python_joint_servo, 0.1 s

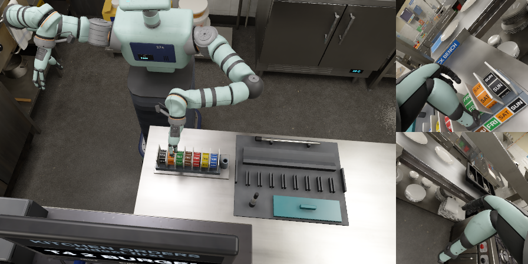R joints 132 95 -75 118 -131 131 -157, 397 -301 362, 0 0 -100, 92 -38 0, 81, tips 13 -10 103, 18 89 104, 3 90 105. L joints 88 60 -64 116 91 -102 108, 520 129 126, 1 0 -100, -100 -1 -1, 40, tips 13 -2 100, 13 -73 97, 6 -36 63. Torso joints 230. Base. Camera 1088 260 1249, -50 -3 -87, -7 100 0
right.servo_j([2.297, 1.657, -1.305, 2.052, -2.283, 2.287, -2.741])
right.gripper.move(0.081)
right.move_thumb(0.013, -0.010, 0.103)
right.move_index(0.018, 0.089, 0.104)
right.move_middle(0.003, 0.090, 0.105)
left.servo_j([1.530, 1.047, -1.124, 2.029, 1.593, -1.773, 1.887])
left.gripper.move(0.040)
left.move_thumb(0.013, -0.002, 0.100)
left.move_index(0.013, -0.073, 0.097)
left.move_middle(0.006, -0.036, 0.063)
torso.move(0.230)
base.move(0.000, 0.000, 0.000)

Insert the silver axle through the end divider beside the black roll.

left.servo_j([1.447, 1.221, -1.068, 2.116, 1.592, -1.688, 1.767])
left.gripper.move(0.026)
left.move_thumb(0.013, -0.013, 0.090)
left.move_index(0.014, -0.063, 0.091)
left.move_middle(0.006, -0.036, 0.062)
